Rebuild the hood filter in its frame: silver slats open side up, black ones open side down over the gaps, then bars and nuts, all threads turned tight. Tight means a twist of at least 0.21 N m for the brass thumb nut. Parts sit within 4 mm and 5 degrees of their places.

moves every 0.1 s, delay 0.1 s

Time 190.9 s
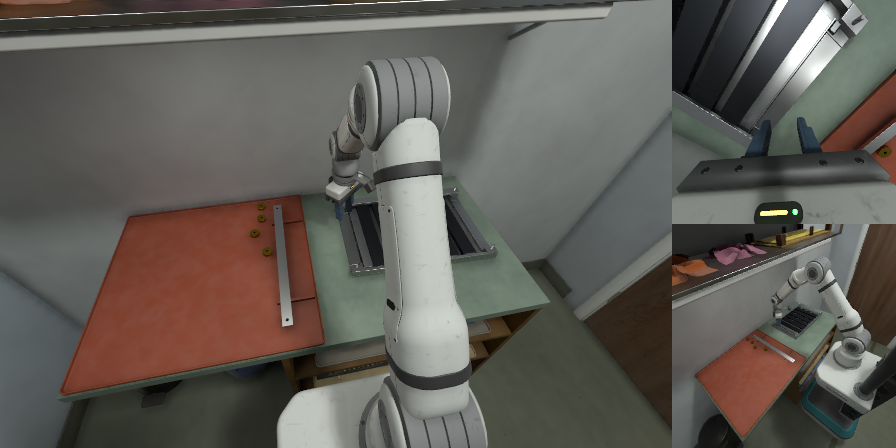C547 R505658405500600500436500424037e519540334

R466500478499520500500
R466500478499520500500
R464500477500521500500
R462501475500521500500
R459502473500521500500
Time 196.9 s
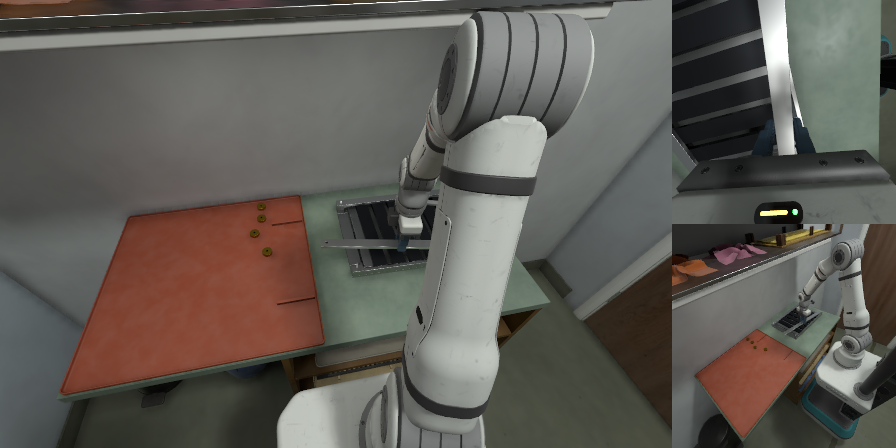C547 R546655375499600500502500400026e538526314

R532502499500492500500
R519501500
R512501500500499499500
R506500499
R503499499
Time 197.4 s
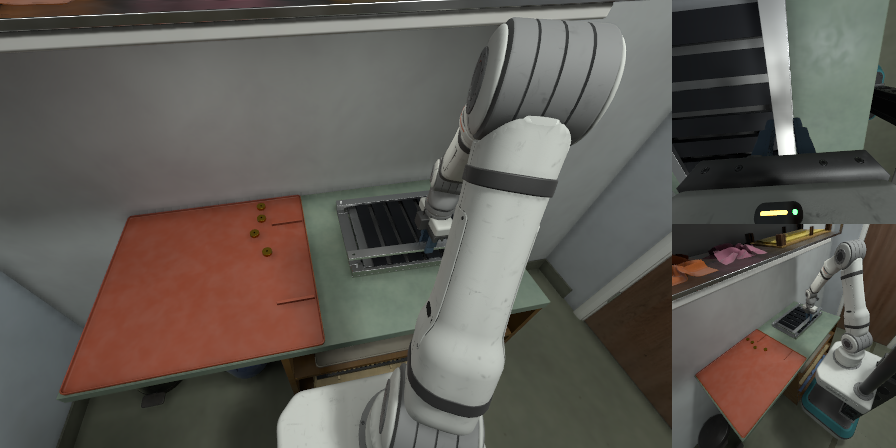C547 R561656374500600500515500401026e544527315

R501499500
hold
hold
hold
R502504499
R504509499
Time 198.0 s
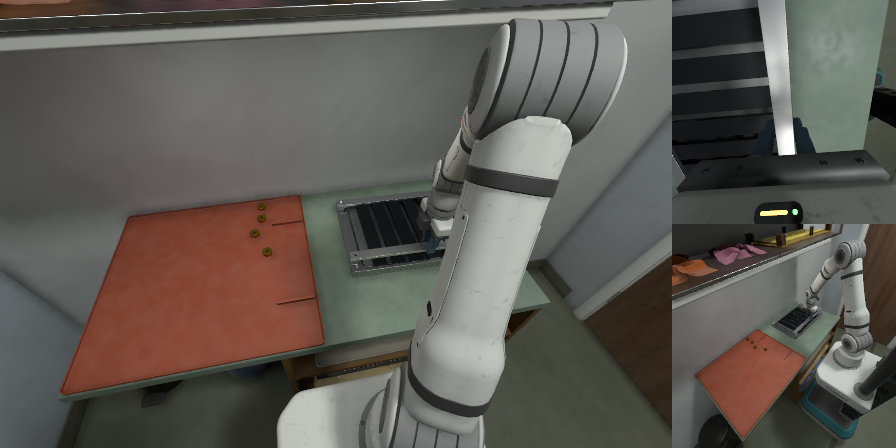C547 R562656374500600500516500401026e545528316

R504514500
R502516500
R501515500
R501513500
R500509500
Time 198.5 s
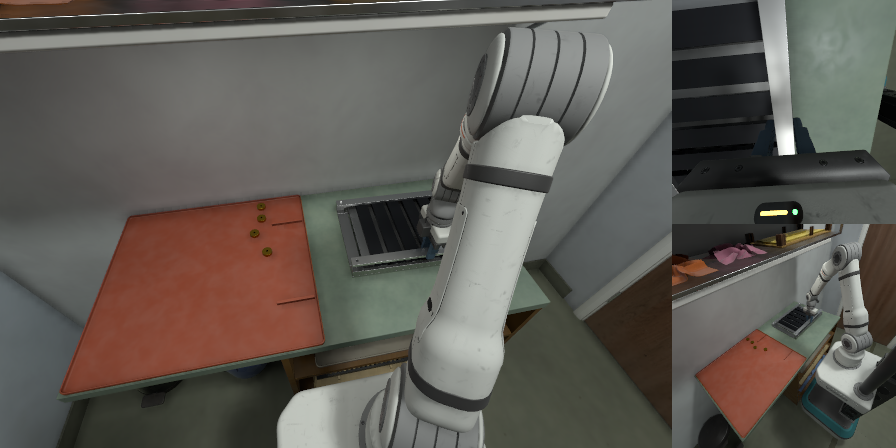C547 R563663374500600500516500401026e547531320

R500507500
R500506499
R500505500
R500502500
hold
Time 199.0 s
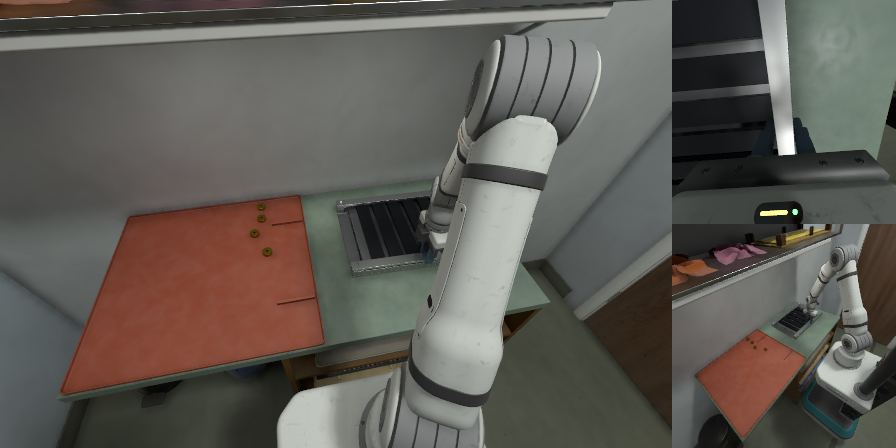C547 R563668374500600500515500401026e548533323

hold
R500500500500500500510
R500500500500500500508
hold
hold
